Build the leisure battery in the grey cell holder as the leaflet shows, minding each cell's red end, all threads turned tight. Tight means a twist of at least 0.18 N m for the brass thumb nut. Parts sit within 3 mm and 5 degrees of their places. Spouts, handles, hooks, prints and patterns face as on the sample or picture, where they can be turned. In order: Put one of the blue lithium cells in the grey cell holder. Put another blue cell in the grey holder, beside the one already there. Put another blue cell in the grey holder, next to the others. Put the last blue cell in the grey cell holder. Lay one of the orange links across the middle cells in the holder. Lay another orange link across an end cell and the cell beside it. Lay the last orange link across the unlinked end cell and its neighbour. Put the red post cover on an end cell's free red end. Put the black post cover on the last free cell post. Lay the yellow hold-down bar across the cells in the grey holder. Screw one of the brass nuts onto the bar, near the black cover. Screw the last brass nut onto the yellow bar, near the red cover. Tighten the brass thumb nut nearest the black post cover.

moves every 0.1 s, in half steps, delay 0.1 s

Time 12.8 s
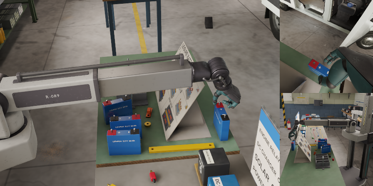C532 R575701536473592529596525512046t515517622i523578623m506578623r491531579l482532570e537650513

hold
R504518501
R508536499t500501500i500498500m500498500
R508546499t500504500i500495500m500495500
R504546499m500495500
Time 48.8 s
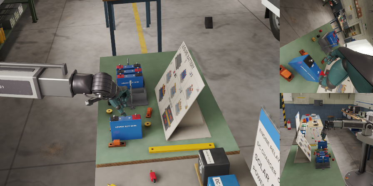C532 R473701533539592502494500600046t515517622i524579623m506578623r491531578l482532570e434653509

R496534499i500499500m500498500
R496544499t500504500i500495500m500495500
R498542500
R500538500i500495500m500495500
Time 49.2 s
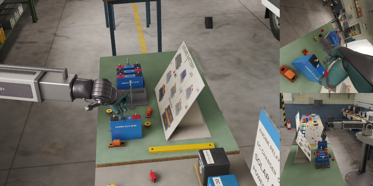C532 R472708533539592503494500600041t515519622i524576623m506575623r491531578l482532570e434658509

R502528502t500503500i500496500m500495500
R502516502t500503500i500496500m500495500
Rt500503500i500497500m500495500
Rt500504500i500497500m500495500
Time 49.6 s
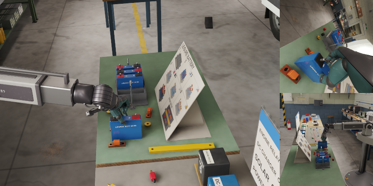C532 R472713533539592503494500600031t515523622i524570623m506569623r491531578l482532570e434663509

Rt500504500i500497500m500501500
Rt500499500i500497500m500501499
Rt500501500i500501500m500497499
Rt501514496i499495499m500490497r500499497l501500499
Rt503527491i498488497m499484495r500499496l501499496
Rt504533486i498483496m499481493r500499496l502499496
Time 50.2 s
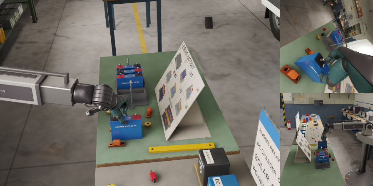C532 R472713533539592503494500600028t515525622i523568623m506568623r491531577l482532570e434663509

Rm499481492r500499496l502499496
Rt504532486m499481492r500499496l502500496
R502496500i498484496r500499496l501499496
R502490502r500499496l501499496
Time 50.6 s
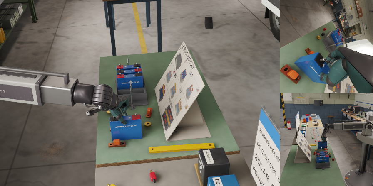C532 R472713533539592503494500600026t515526622i523567623m506567623r492530573l484531564e434663509

R503476509t503532486r500499496l501499496
R501456520r500499496
R501440543r500499496
R499426567t501532486r500499496l500501499
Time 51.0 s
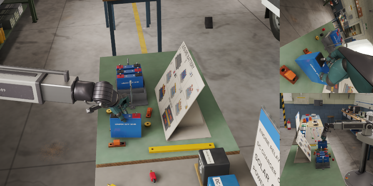C532 R473708535539592502494500600026t517526622i523568623m505567623r492529569l484530559e434657513

R502420589
R503420606
R504424614500500498500t500532486r500500497l500501499
R504426616500498498500
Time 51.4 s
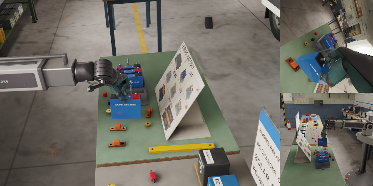C532 R473692554539592502494501600026t517526622i523568623m505567623r492528566l483531558e434645530

R504428616
R504430616
R503432618
R503440618502498498500
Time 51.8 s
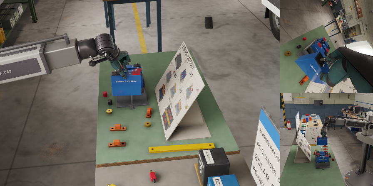C532 R474680576539592502493501600026t516526622i523568623m505567623r492528565l483531556e435636545

R506468614t499532486r500501498
R508502605
R506544574502498500500
R506572541
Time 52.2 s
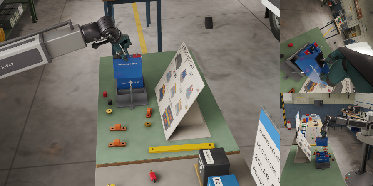C532 R476675602539592502492501600026t515526622i523568623m505567623r492529564l483531556e438633568

R504578515
R501568504
R498552500
R498536498
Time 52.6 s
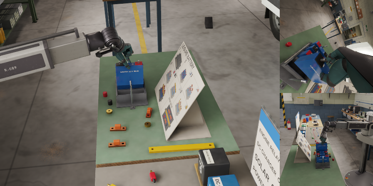C532 R476690606539592503492500600026t515526622i523567623m505567623r492529564l483531556e439644570

R498516498
hold
hold
hold
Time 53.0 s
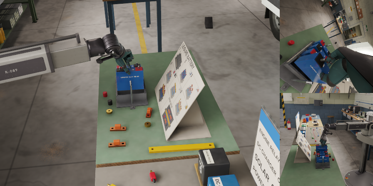C532 R476695606539592503492500600026t515526622i523567623m505567623r492529564l483531556e438648570

hold
hold
R499492496
hold
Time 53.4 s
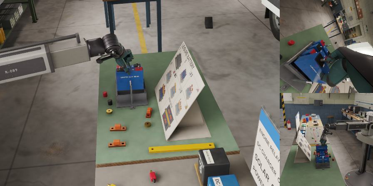C532 R476695606539592503492500600026t515526622i523567623m505567623r492529564l483531556e438648570

hold
hold
R500508502500498498500
R499524504499496494500
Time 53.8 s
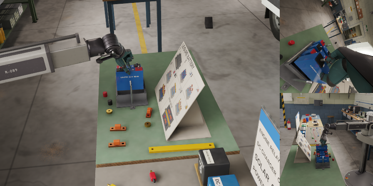C532 R476695605539592503492500600026t515526622i523567623m505567623r492529564l483531556e438649569

R499538504
R500542500
R498544498
R498542498
